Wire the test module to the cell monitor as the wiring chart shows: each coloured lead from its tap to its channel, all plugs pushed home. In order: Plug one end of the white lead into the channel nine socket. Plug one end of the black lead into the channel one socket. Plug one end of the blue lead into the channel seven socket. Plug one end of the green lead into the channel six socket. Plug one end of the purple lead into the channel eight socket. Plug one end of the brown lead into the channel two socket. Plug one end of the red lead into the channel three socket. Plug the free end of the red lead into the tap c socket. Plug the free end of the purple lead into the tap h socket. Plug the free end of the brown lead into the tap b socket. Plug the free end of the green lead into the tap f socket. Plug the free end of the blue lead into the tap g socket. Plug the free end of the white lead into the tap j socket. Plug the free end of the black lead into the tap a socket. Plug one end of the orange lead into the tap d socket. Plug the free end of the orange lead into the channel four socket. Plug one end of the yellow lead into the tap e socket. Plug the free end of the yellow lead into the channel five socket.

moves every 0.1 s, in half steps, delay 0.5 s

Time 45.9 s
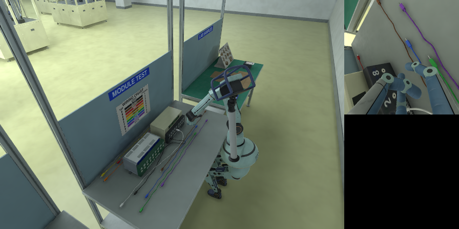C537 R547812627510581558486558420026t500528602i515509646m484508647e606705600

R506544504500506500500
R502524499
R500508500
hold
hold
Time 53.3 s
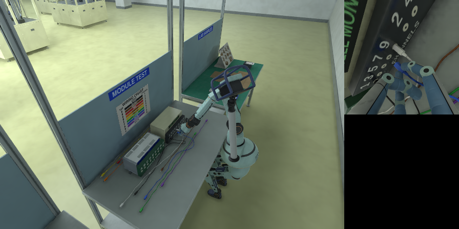C537 R516821603449582528571558460017t500528600i512500644m490499644e604706599

R485498506
R489500505
R492500506
R492500506
hold
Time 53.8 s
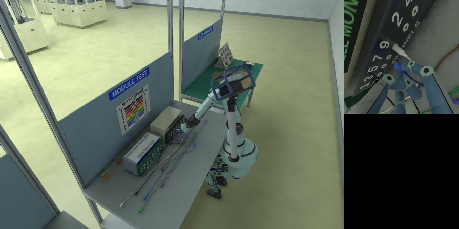C537 R516821603450582527572557461017t500528600i512500644m490499644e604706599

hold
hold
hold
R493498503499500498500
R488496507501500497500
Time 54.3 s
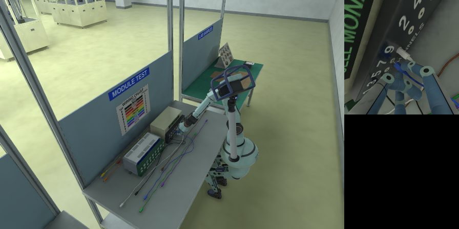C537 R513821605452584525574555460017t500528600i512500644m490499644e602707600

R486496508
R486498508
R484498509
R482498510
R481500511
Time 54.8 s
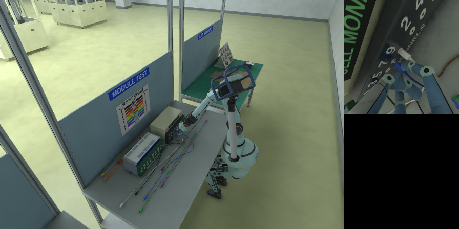C537 R512821605452584525574554460017t500528600i512501644m490500644e602707600

R479502511
R484502509
R490502507
R496504502
R504506498
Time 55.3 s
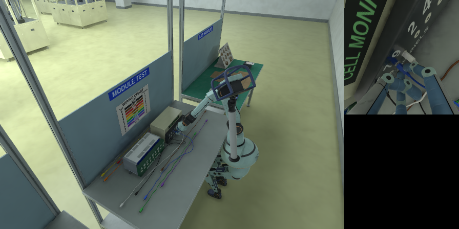C537 R510820606453584526574554460019t500528600i512506645m490504645e600707600

R504506498i482492489
Rt500500501i482494490m518497490
Ri482496490
hold
Rt500500501i500502498m499503498
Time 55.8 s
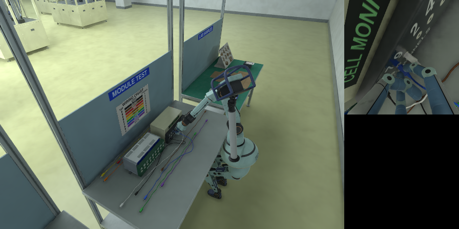C537 R509820607453584526574554460018t500528600i511505645m489502644e600708600

Ri508505499m492505499
Rm492505499
Rt500500499i508504499m492505499
Rt500500498i512505501m495502500
Ri514505504m499500501
Ri514504506
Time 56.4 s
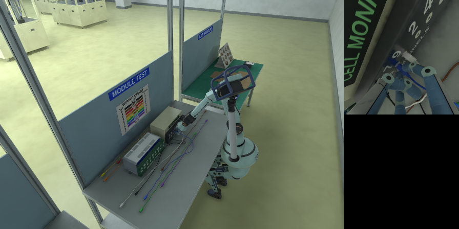C537 R509820606453584526574554460019t500528602i512504644m488501643e600707600

Rt500500501i509500505m502499501
Ri505496503
Rt500500502i502493503
Ri500491502
Ri501490502
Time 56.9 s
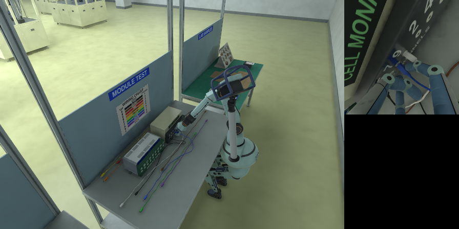C537 R509820606453584526574554460030t500528600i518508641m480506643e600707600

Ri503490500
Ri507493499
R501500502i510496497
R515500495500502500500i511499498
R527500488501504502500i509503498
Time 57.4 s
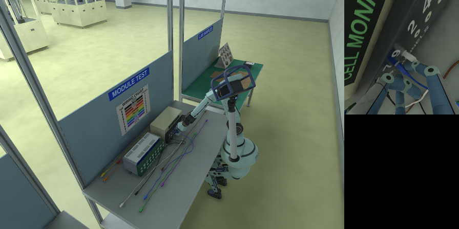C537 R510820606453584526574554460027t500528602i515506645m481505644e600707600

R521500489i507513502
Ri500513503m501500500
Ri494505503m502502501
Ri492499502m503503502
Ri493498502m503502502
